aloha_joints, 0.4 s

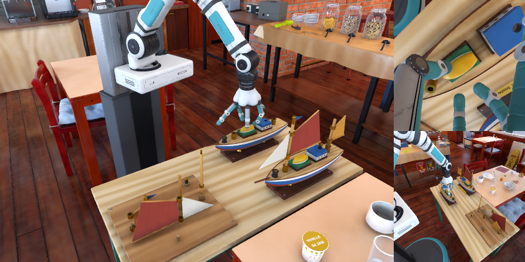R joints -11 31 109 5 37 24, 570 111 138, 4 6 -100, 96 -30 2, 43, tips 0 -30 147, 111 -36 131, 17 24 146, -17 24 147, -113 -36 129. Torso joints 697. Base. Camera 1147 -763 713, -60 61 -51, 72 70 -2
[-0.186, 0.546, 1.894, 0.091, 0.654, 0.415, 0.27, 0.000, -0.030, 0.147, 0.111, -0.036, 0.131, 0.017, 0.024, 0.146, -0.017, 0.024, 0.147, -0.113, -0.036, 0.129, 0.697, 0.000, 0.000, 0.000]

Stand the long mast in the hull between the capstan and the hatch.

[-0.064, 0.382, 2.030, 0.025, 0.495, 0.492, 0.20, 0.000, -0.023, 0.147, 0.113, -0.037, 0.129, 0.014, 0.019, 0.147, -0.014, 0.019, 0.147, -0.113, -0.036, 0.129, 0.697, 0.000, 0.000, 0.000]
